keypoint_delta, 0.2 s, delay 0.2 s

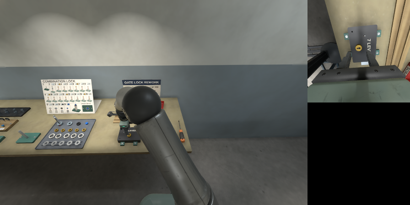R -175 642 466, 0 100 0, -2 0 100, 48. Camera 750, 0 65 76, 100 0 0

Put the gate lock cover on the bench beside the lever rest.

R500554501500499499500499499
